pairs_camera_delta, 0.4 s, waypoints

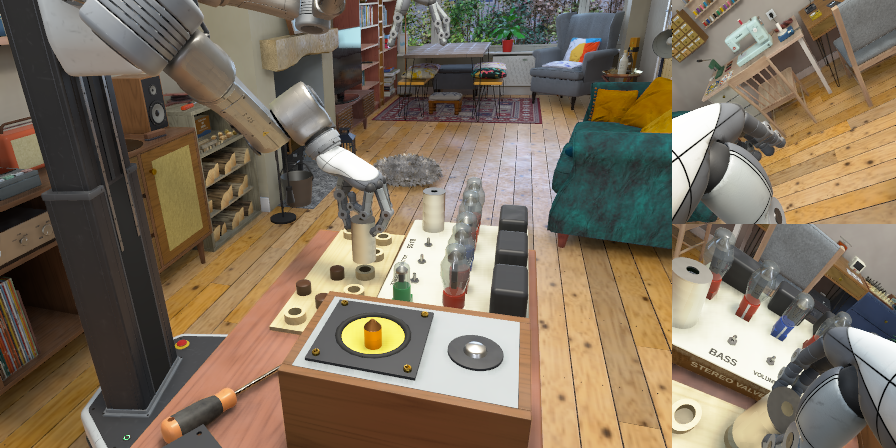R 50 0 912, 5 91 40, 88 15 -46, 37, tips 14 22 134, 26 76 135, 7 75 135, -11 44 64. L 192 -436 1193, 5 91 40, -99 1 10, 104, tips 9 10 133, 25 -112 135, 7 -113 135, -11 -113 131. Camera 488, -5 -91 -40

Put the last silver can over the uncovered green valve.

R: position x=+11 y=-52 z=-79 rotation rx=+0.4 ry=+12.3 rz=+5.6 grip=-15 thumb thumb_x=+0 thumb_y=+15 thumb_z=-2 index index_x=-1 index_y=-7 index_z=-1 middle middle_x=+0 middle_y=-8 middle_z=-2 ring ring_x=+0 ring_y=+2 ring_z=-4 | L: position x=+0 y=+0 z=+0 rotation rx=+0.0 ry=+0.0 rz=-0.1
